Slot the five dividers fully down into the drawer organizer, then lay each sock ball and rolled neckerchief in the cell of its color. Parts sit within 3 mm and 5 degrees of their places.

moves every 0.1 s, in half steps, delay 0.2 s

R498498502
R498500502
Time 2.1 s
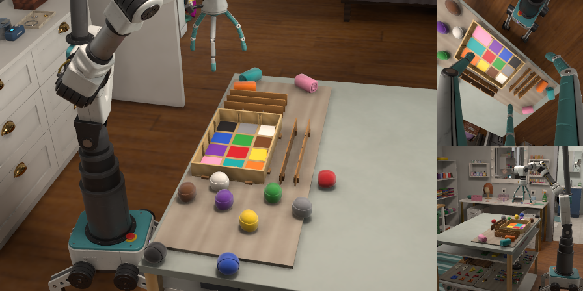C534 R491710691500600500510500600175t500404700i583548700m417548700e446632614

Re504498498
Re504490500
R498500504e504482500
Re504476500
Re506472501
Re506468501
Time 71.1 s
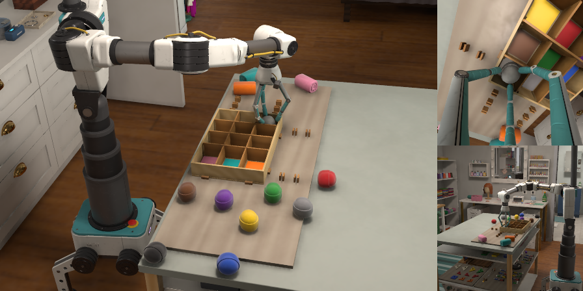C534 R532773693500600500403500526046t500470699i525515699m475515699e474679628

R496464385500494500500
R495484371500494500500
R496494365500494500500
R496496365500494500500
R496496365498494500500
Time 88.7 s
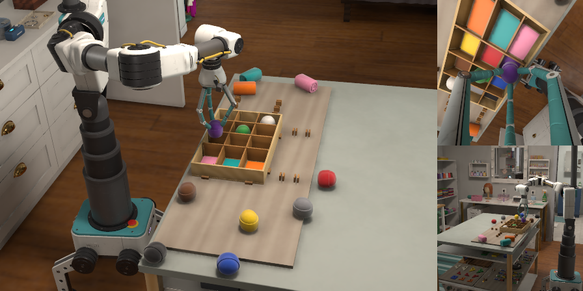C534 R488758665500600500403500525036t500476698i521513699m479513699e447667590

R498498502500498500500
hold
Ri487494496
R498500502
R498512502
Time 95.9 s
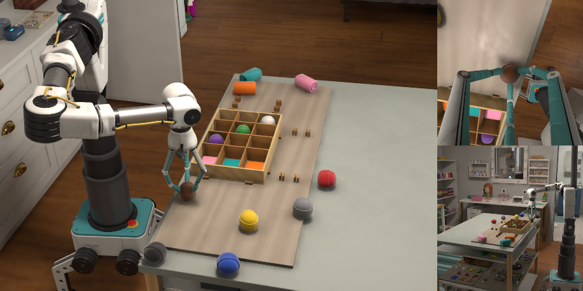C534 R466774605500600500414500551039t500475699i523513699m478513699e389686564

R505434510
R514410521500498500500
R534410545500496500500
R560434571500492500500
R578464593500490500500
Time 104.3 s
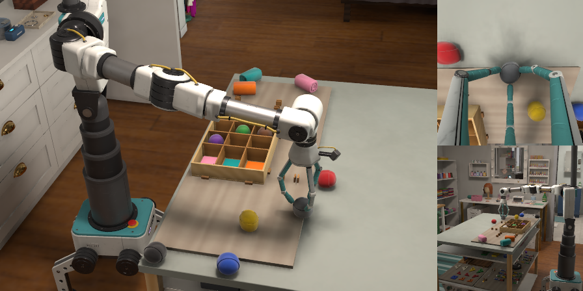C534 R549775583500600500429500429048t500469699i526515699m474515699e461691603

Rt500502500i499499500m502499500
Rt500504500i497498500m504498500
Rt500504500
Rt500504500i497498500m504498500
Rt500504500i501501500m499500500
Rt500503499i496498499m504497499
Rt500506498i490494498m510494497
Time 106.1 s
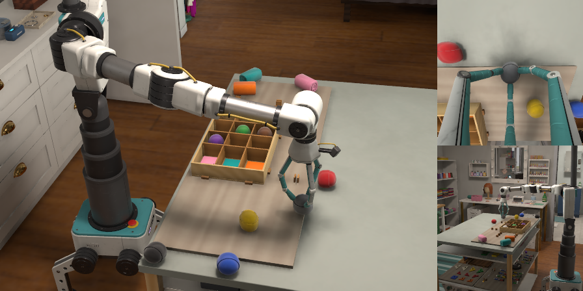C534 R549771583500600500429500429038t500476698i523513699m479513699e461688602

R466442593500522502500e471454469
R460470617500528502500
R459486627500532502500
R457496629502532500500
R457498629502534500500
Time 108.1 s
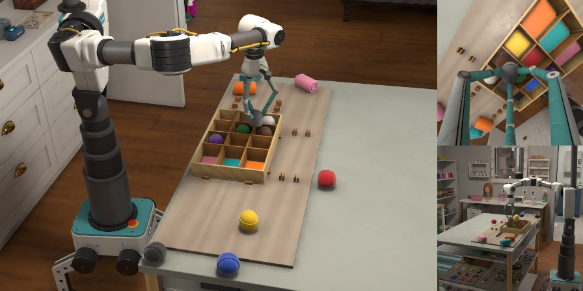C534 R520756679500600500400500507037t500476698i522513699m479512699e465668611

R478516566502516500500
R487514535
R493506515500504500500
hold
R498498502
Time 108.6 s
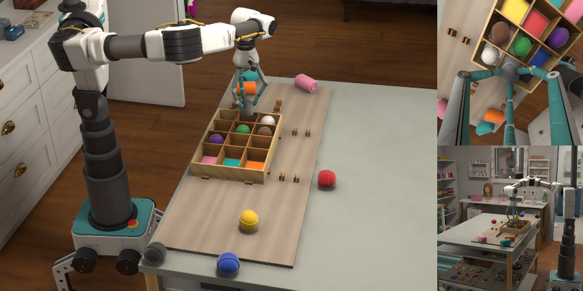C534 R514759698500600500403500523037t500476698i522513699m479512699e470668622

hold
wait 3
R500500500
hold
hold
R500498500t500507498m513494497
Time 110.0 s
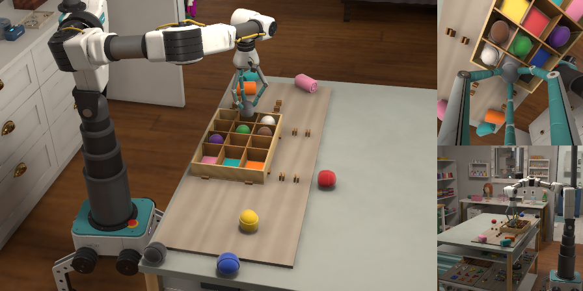C534 R514760697500600500403500524037t500476698i522513699m479513699e470668622

R500558504
R500558504
R500550504
R500530504
R498514502
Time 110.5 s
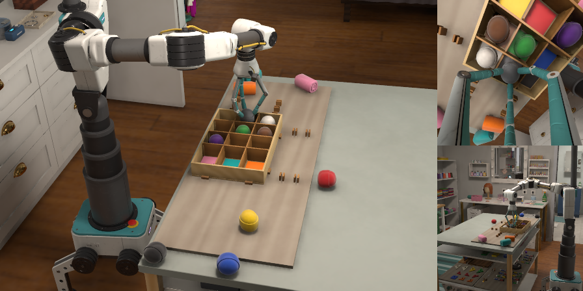C534 R514770698500600500403499524037t500476698i522513699m479513699e472673623

R498502502
hold
hold
Rt500505499i490495497m509495497
Rt500502500i497498499m503498499
Rt500499500i501500500m499500500
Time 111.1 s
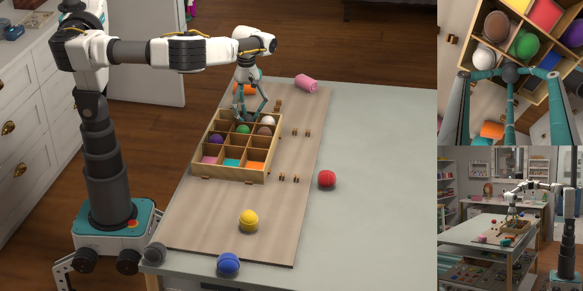C534 R514774698500600500403500524037t500476698i522513699m479513699e472676623

Rt500499500i501501500m499501500
Rt500498500i501501500m499501500
Rt500498500i502501500m498501500
Ri502501500
Rm499501500
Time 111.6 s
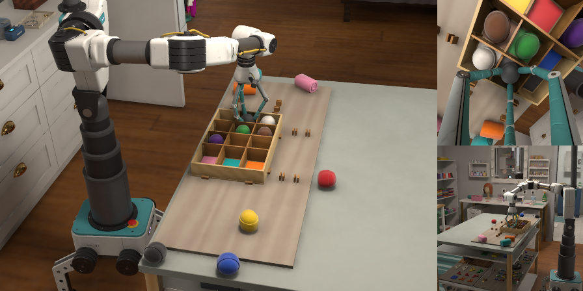C534 R514774698500600500403500524042t500474699i524514699m477514699e472676623

R498494502t500498500i502501500
R498478502
R498460496m498501500
R499444466500494498500m499500500
R496444429500490500500t500499500m498501500e467468441
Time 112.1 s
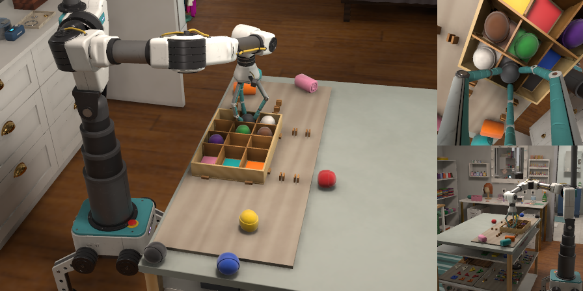C534 R514772698500600500403500524045t500472698i526515699m476514699e472675623

R495456395500484500500t500499501i500500501e453480416
R495476377500482500500t500498501e446488409
R493490369498480500500e442506407
R496496365498480500500e438506410
R493498367498480502500i501500500
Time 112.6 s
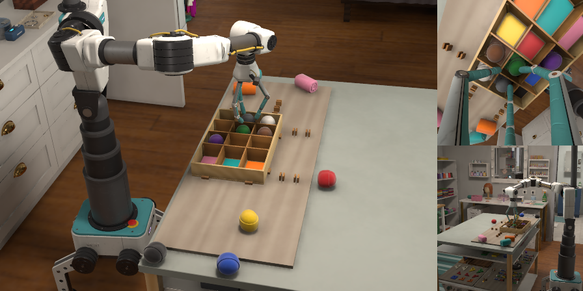C534 R514763680500600501401500515048t500470699i526515699m474515699e465670610

R496498365500482500500
R493498367500482500500
R494498365498480500500
R493498367498480500500
R495496367498480500500e433510444
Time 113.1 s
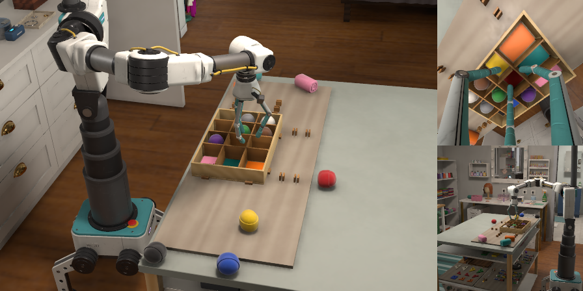C534 R513763650500600501400500501049t500470699i527515700m474515699e450672592

R495496367500482500500e436510450
R495496367498480500500e438510456
R495498367498480500500e441516461
R494498365498480500500e445514465
R494498365498482500500
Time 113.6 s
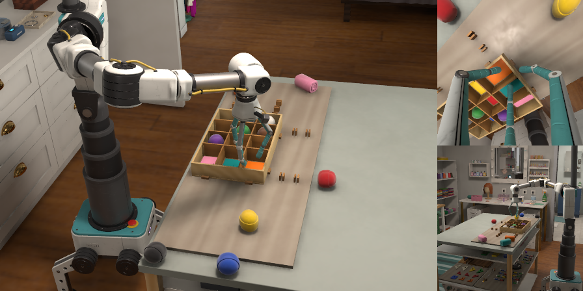C534 R513763624500600501401500487049t500470699i527515700m474515699e436674580

R494496365500482500500
R495498367500480500500
R495500369498480500500
R495506377498482500500
R496512387498484500500
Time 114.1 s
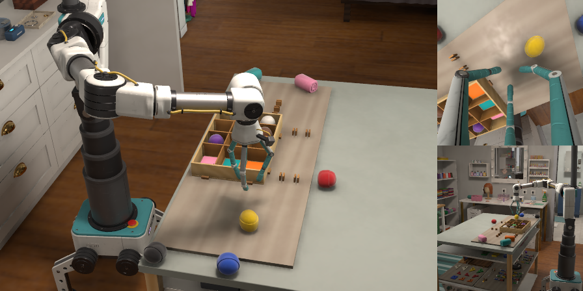C534 R512763594500600501404500473049t500470699i527515700m474515699e425677574

R495522415498488500500
R497530446498492500500e502512500
R498522476e504504502
R499510492
hold
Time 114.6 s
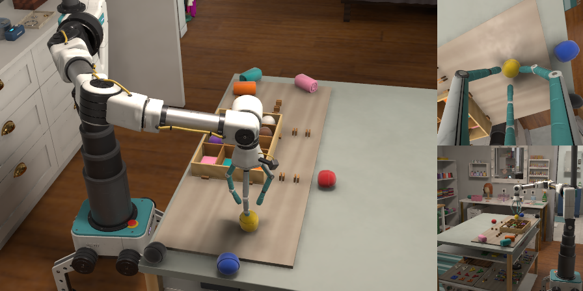C534 R511767572499600501407500463049t500470699i527515700m474515699e422680572

hold
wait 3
R498496504
R497494506
hold
hold
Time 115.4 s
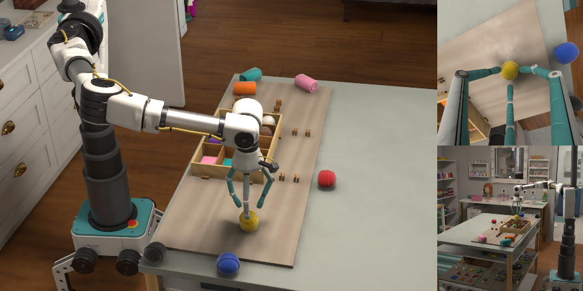C534 R511769571500600500407500462049t500470699i527515700m474515699e422680572

hold
hold
R498510502
R496522502
R496532502
R496532502
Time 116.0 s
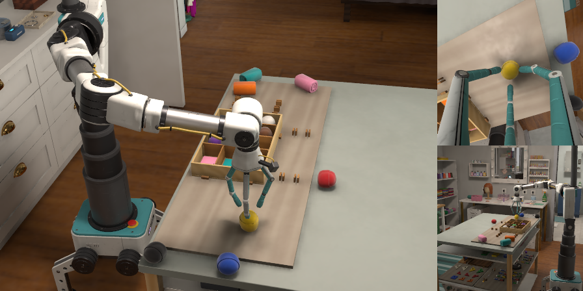C534 R511769571500600500407500462049t500470699i527515700m474515699e422680572

R498522504
hold
hold
hold
hold
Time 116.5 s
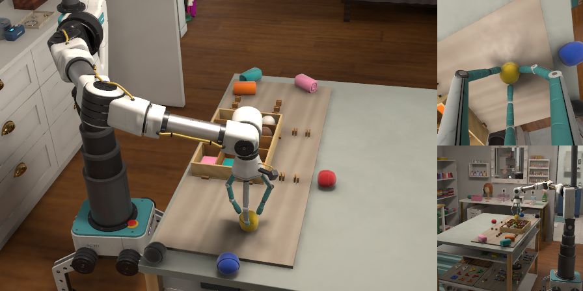C534 R511775571500600500407500462049t500470699i527515700m474515699e423682572

Rt500505500i495498500m503498500
hold
R498496502t500505500i496498500m503498500
Rt500499500i501500500m499500501
Rt500504499i494496498m505497499
Rt500509498i489493497m511494497
Rt500512497i485491496m514492496
hold
R498496502
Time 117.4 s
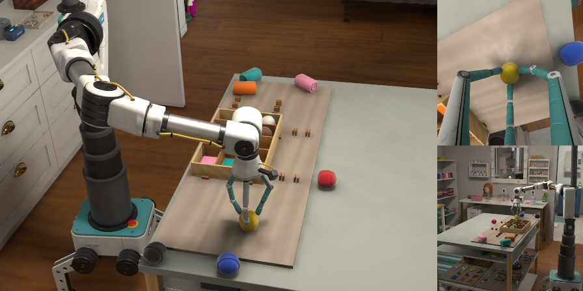C534 R511775571500600500407500462040t500474699i523514699m477513699e423682572

R498494502
R498490502i487492496
R498486504
R498476504
R498462504
R499438508500502498500
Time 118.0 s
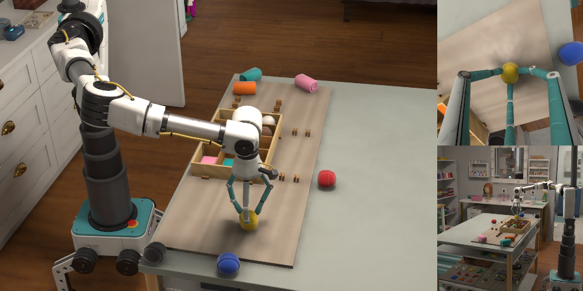C534 R511774571500600500407500462038t500475699i522513699m477513699e423682572

R500410520500504498500
R504408549500510500500
R509428585500518500500
R514460616500524502500e529480515
R517482630500526502500e538482521
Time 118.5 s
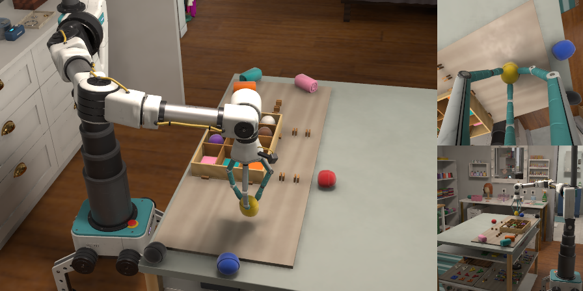C534 R511761574501600500407501464038t500476699i522513699m477513699e421678572

R517492634500526502500e546486524
R516496636500528500500t500506499i492495498m508495498e548490526
R516498636500528500500e552490531
R516496636502528500500e555490535
R516496636502528500500e561490541
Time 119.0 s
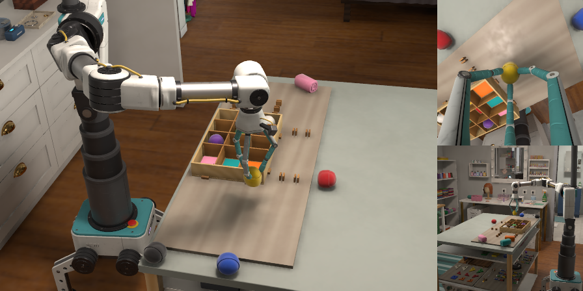C534 R515757600500600499402500482038t500476699i522513699m477513699e429674576

R515498634502528500500e558488543
R517498634502528500500e564492550
R517498634502528500500
R517498634500528500500
R517500634500528500500
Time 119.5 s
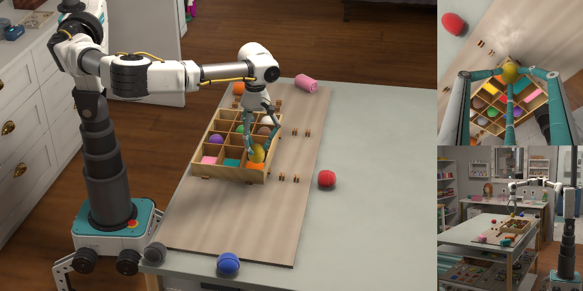C534 R519757628500600500400500503038t500475699i522513699m477513699e442670585

R512504617500524500500
R509514587500518498500
R503516552502512498500
R502510526
hold
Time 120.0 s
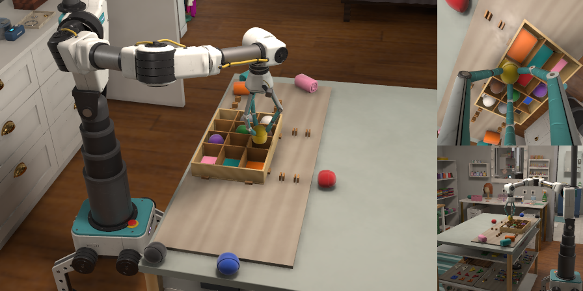C534 R523758654500600500402500522038t500475699i522513699m477513699e456670598

R498498504500500500500
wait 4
R498498500
hold
hold
hold
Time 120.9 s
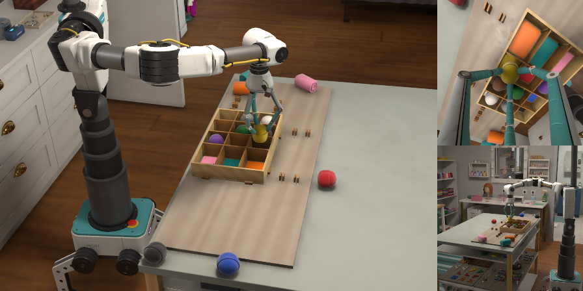C534 R523760657500600500403500524038t500475699i522513699m477513699e457671599

hold
R498512502
R498530502
R498550502498498500500e508520505
R500558502e509522507
R498556504
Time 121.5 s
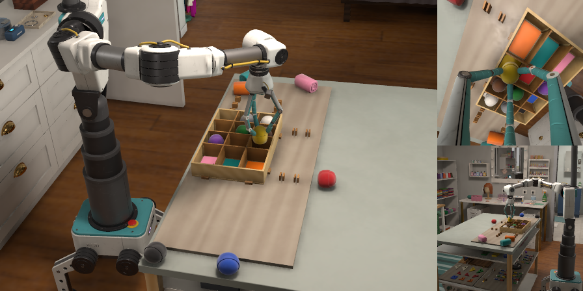C534 R523762657500600500403500524038t500475699i522513699m477513699e457672599

R498550504500498500500
R498532502
hold
R498502502
hold
